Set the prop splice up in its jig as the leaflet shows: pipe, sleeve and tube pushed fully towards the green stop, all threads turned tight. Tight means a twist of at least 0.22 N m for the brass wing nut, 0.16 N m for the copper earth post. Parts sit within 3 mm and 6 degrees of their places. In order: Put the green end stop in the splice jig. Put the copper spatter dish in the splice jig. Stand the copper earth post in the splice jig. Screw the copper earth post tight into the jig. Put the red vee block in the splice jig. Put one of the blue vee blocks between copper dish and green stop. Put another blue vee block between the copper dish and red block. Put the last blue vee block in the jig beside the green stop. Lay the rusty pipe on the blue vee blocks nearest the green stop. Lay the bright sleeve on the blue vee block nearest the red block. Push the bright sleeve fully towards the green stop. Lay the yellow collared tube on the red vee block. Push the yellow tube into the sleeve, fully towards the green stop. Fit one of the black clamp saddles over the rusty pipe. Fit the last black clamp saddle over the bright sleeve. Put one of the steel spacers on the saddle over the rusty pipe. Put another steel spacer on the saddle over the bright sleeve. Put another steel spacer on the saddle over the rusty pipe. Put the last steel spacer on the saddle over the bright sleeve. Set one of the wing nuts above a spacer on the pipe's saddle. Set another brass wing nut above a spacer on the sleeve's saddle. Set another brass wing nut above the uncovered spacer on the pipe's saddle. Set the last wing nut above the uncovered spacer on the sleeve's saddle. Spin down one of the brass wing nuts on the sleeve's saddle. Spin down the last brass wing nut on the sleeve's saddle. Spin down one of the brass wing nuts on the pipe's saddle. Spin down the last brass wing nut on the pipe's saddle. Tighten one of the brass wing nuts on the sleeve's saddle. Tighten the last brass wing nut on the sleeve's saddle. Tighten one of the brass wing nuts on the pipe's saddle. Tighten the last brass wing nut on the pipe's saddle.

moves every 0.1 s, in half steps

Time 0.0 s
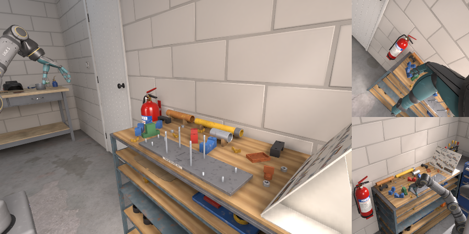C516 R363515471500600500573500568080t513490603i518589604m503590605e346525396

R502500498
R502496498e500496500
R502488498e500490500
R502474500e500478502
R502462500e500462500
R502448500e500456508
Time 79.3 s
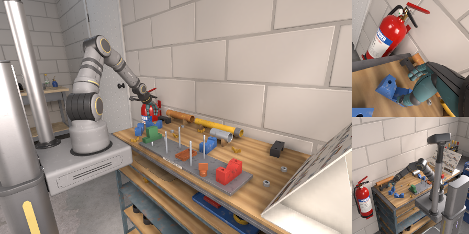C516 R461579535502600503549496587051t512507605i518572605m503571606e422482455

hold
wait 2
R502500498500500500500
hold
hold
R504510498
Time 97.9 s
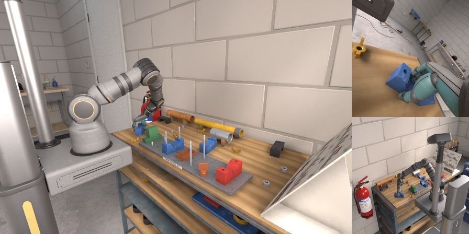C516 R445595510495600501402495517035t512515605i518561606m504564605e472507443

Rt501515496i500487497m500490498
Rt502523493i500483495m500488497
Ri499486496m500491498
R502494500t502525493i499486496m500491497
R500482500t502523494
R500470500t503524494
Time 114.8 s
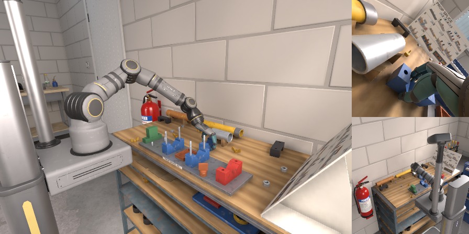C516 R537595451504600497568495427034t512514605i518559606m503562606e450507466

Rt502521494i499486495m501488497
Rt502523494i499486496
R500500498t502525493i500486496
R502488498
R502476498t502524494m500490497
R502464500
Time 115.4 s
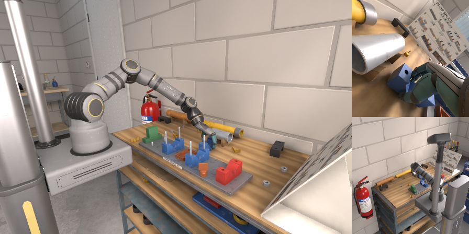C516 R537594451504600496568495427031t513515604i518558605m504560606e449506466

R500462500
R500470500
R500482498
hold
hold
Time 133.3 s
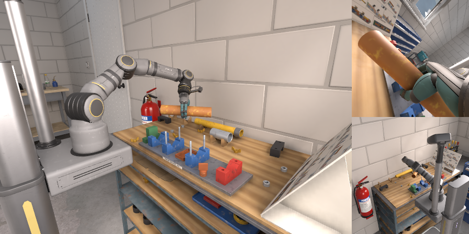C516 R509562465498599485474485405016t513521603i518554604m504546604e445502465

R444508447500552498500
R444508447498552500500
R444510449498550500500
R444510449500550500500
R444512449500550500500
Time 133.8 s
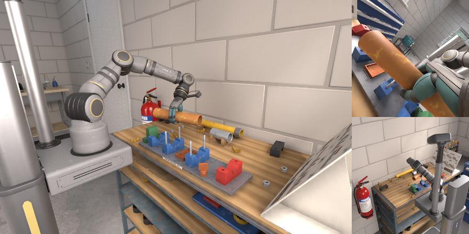C516 R498565454494599486441485420016t513521603i518554604m504546604e443498463

R448522451500546500500
R456536458498540500500
R471550473500526500500
R485556485500514500500
R496550494
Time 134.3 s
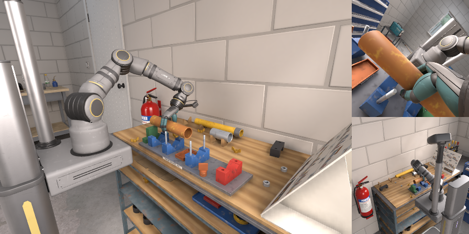C516 R490574448491599488425485435016t513521603i518554604m504546604e443497463

R500540498
R500522500
R500508500
hold
hold
hold
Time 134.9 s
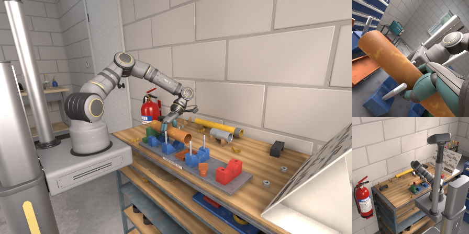C516 R490579448491599488425485435016t513521603i518554604m504546604e444500464

R498500502498498498500
R496506506
R494518506496496498500
R496526506498498498500t500517496m500495498
R498532502
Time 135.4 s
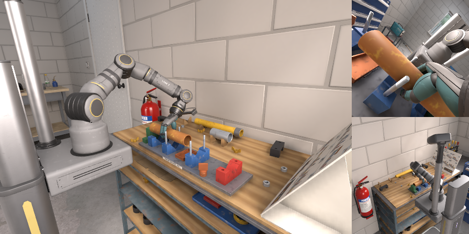C516 R490583449492599486426485434016t513521603i518554604m504546604e444501466

R500532502
R500528500
R498522502
R498514502
R496508504
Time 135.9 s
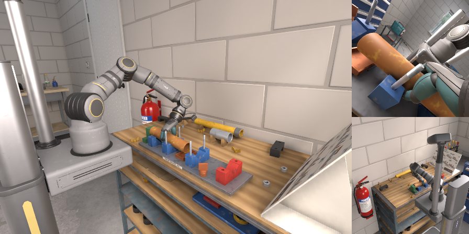C516 R489589449493599486426485435016t513521603i518554604m504546604e445505467

hold
hold
R498496502
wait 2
R498500502t500508498i500495498m500497499
Rt499500500i500499500m500499500
Rt500499500i500501500m500501500
Rt500499500i500502501m500502500
Rt500499500i500502500m500502500
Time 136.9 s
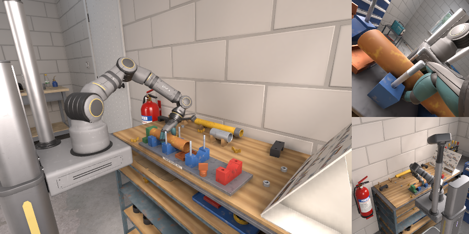C516 R489590449493599486426485435021t513518603i518556605m504548605e445505467

Rt500498500i500502500m500503500
Rt499491500i500510500m500513500
Rt499483500i499518500m500522500
Rt500485501i499515501m500520501
Rt500492500m500514500
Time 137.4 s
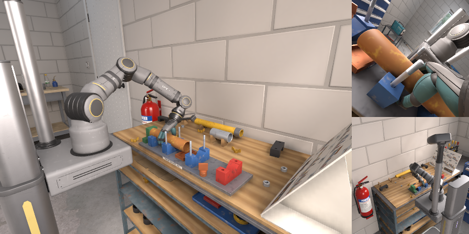C516 R489590450493599486426485434056t513503604i517573605m504569605e445505467

Rt500500501i500502500
Rt500502500
R502490500
R504472502
R506446506t500497500i500504500m500504500
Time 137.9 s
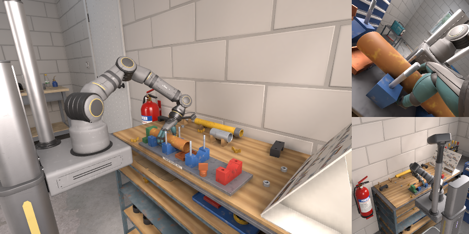C516 R489588450493599486426485434056t513504604i518574605m504573605e445504467

R506422510
R512414511500492500500
R522426509498476502500
R536450506496458502500
R548474506496442504500
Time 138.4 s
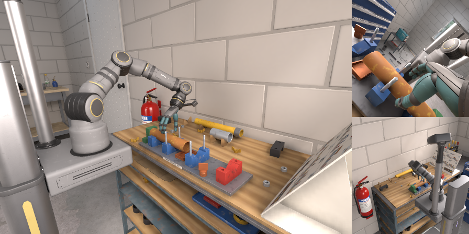C516 R493573452495599484436484424063t513502604i518577605m504577605e442498464

R556490505494434504500
R558498505494430504500
R560500503494430502500
R558500503496428502500
R558500503496428502500
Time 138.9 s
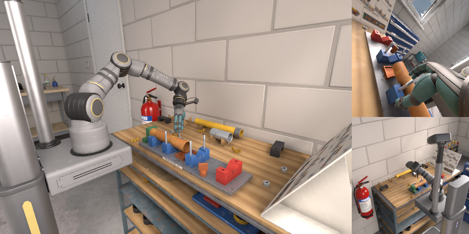C516 R504572452500598480475480405063t513502604i518577605m504577605e440499466

R558500505496428504500
R560500505494428502500
R560500505494428502500
R558500503494428500500
R558500501496428500500
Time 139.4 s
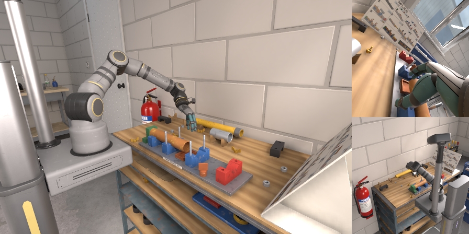C516 R518572453510597478530476408063t513502604i517577605m504577605e437497466

R558500501496428500500
R558500501496428500500
R560500501496428498500
R558500501496428496500
R558500501496428496500
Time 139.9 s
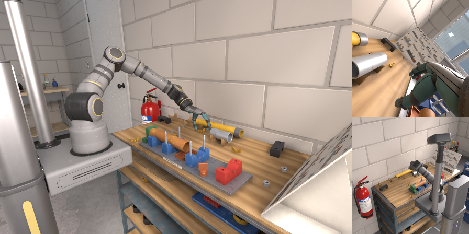C516 R530572454521596483571473435063t513502604i517577605m504577605e434494464

R558500501496428496500
R558500501496428496500
R558500499496428496500
R558500499498428496500
R558500499498430496500
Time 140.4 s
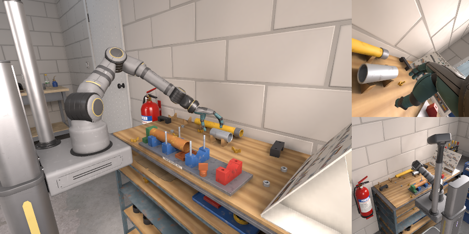C516 R543572455530595493593469480063t513502604i517577605m504577605e436494463

R560500499498430496500
R560500499498428494500
R558500499498428494500e566548501
R552500500498428494500e573544489
R538500506498428494500e571536479
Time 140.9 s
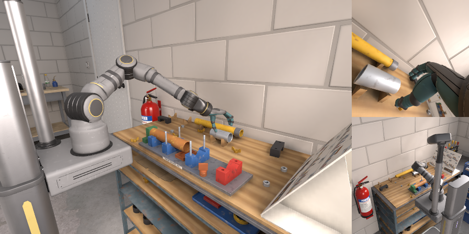C516 R554573455533594506590467528063t513502604i517577605m504577605e448502464

R519498513500428494500e563526473
R501500522502428494500e553520473
R484504531502428496500e545516474
R480514533502438496500e539520480
R487526529502456498500
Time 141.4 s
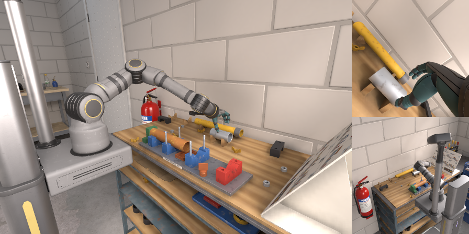C516 R553574462530593522565464567063t513502604i517577605m504577605e458507459

R495528522504476498500
hold
R502510504502496500500
hold
hold
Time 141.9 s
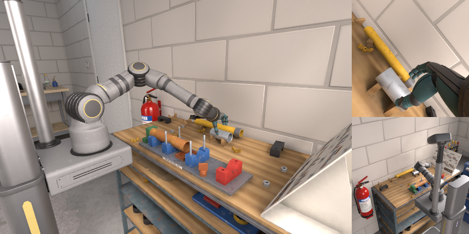C516 R553577464528593525559463571063t513502604i517577605m504577605e461510458

hold
R502510504
R506524506
R510540510
R513548513
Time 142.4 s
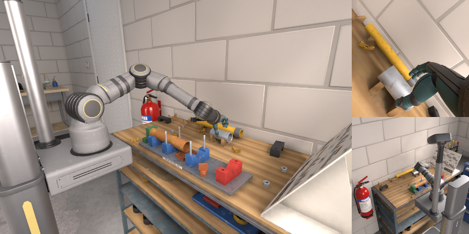C516 R554581465528593525560463571063t513502604i517577605m504577605e463512458

R514546511
R512536509
R506522504
R502510502
hold
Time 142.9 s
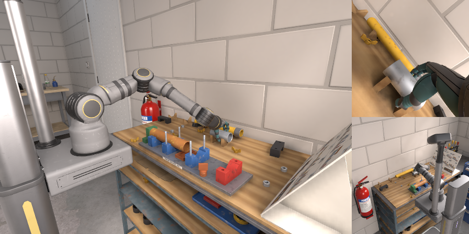C516 R556587466528593525560463571063t513502604i517577605m504577605e465516458

Rt500503500i500496500m500497500
Rt500509500i500490500m500491500
Rt500512500i500487500m500488500
Rt500512500i500487500m500488500
Rt500511500i500496500m500490500
Rt501510499i500494499m500499499
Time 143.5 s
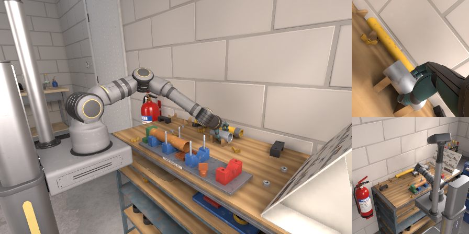C516 R556587466528593525560463571044t513510605i517568605m504566606e465516458

Rt501522496i500486498m500497499
Rt502531492i500480496m500493497
R500496500m500492498
R500482500t502532491i499477495m500489497
R500468500t502531491
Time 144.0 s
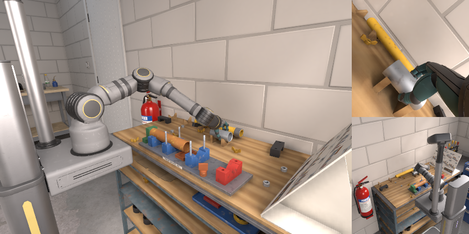C516 R556586466528593525560463571042t513512605i518567605m504566605e465516458

R500456500e488480503
R500454500m500490498e488482503
R500464500
hold
R500490498
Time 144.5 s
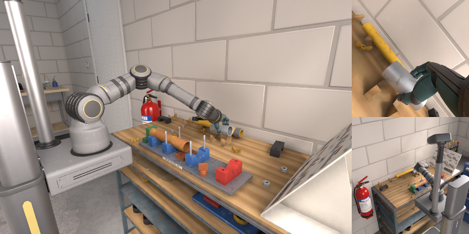C516 R556580466528593525560463571041t512511605i517566605m503565605e463513458

hold
hold
hold
R490486490
R477472479
R458448462
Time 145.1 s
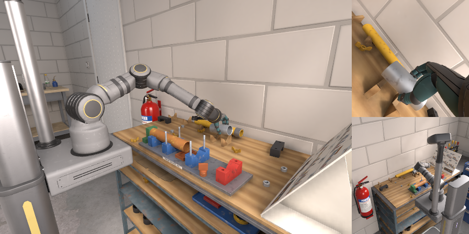C516 R555578465528593525560463571041t512511605i517566605m503565605e462511458

R440432447502502502500
R429420431e458432492
R424420418
R424430404502500502500
R427442394504500502500
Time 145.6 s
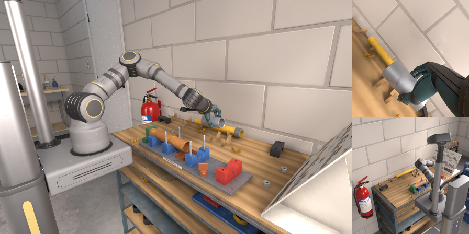C516 R541564451528593525560462570041t512511605i517566605m503565605e454498456

R434460383e502464464
R440474375504500504500e520478459
R446486369e534492454
R450494367e545498446
R456508378502500502500
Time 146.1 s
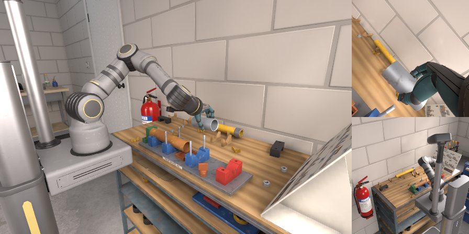C516 R529559426527592527561462569041t512511605i517566605m503565605e457493448

R463522394
R475542429
R486556461
R495564488
R498566498
